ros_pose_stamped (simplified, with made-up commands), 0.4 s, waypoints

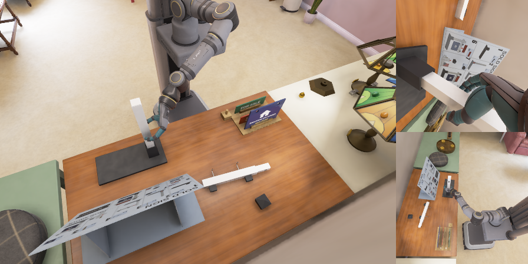R 510 -388 892, -14 -89 -43, 99 -12 -7, 50, tips 13 8 104, 18 71 105, 3 71 105. Base. Camera 954 -432 1515, -47 28 -84, 48 88 2
pose: {position: {x: 0.5101, y: -0.3877, z: 0.8922}, orientation: {x: 0.621, y: 0.574, z: -0.418, w: 0.331}}
gripper: {position: 0.0502}
thumb: {thumb_x: 0.0129, thumb_y: 0.0078, thumb_z: 0.1043}
index: {index_x: 0.0179, index_y: 0.0706, index_z: 0.1055}
middle: {middle_x: 0.0032, middle_y: 0.0707, middle_z: 0.1054}
base: {forward: 0.0000, left: 0.0000, turn_left: 0.000}

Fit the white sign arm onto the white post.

pose: {position: {x: 0.5158, y: -0.3447, z: 0.9096}, orientation: {x: 0.626, y: 0.579, z: -0.410, w: 0.324}}
gripper: {position: 0.0505}
thumb: {thumb_x: 0.0132, thumb_y: 0.0075, thumb_z: 0.1042}
index: {index_x: 0.0178, index_y: 0.0709, index_z: 0.1055}
middle: {middle_x: 0.0032, middle_y: 0.0711, middle_z: 0.1053}
